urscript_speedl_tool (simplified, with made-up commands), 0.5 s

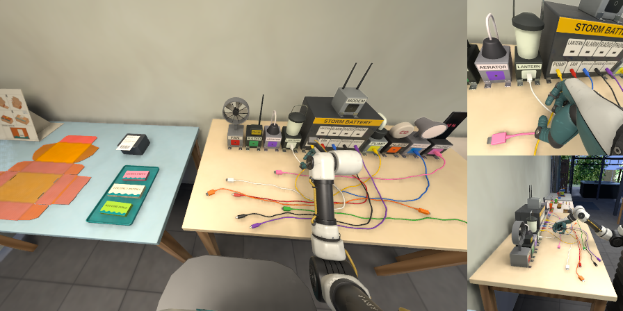R 295 519 435, -37 90 25, 56 0 83, 12, tips 17 28 106, 17 66 108, 7 44 74, -10 40 66, -22 39 59. Base. Camera 582, 0 74 68, 100 1 0

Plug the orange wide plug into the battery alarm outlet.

speedl(in_tool([0.020, -0.053, 0.021, 0.31, 0.03, -0.61]), a=5)
rq_move(223)
set_thumb([0.000, 0.000, 0.000])
set_index([0.000, 0.000, 0.000])
set_middle([0.000, 0.000, 0.000])
set_ring([0.000, 0.000, 0.000])
set_little([0.000, 0.000, 0.000])
set_base([0.000, 0.000, 0.000])
